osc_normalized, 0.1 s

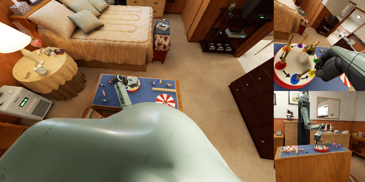R 530 251 867, 0 -9 -100, 83 -56 5, 0, tips 20 46 148, 31 65 150, 8 66 150, -13 52 68. Base. Head 21 62. Camera 69 24 1696, 45 17 -88, 37 -93 0

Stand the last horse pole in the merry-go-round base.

[0.000, -0.003, -0.009, 0.000, 0.000, 0.000, 1.00, 0.000, 0.000, 0.000, 0.000, 0.000, 0.000, 0.000, 0.000, 0.000, 0.000, 0.000, 0.000, 0.000, 0.000, 0.000, 0.000, 0.000]
